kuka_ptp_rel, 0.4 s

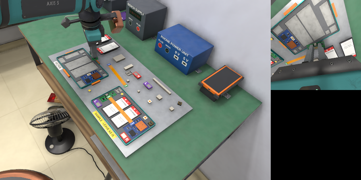R joints -44 6 102 0 71 45, 526 448 50, 0 0 -100, 1 100 0, 15. Camera 409 -185 561, 30 59 -75, 93 -37 8

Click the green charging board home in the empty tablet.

PTP_REL {A1 -4.37, A2 -0.67, A3 0.78, A4 -0.14, A5 -0.09, A6 40.58}
GRIP(12.8)
